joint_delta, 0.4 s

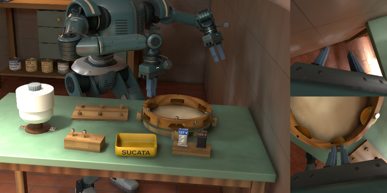R joints 79 44 -79 105 -98 95 49, 454 -185 89, 2 -1 -100, 18 -98 2, 11. L joints 47 69 -40 134 -120 94 64, 417 298 142, 47 8 -88, 19 -98 1, 55. Torso joints 260. Base. Camera 1456 -1189 612, -67 65 -35, 69 73 3

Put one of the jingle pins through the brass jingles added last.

R483499490495488485496489 L503497500498501504499500 T499 B500500500
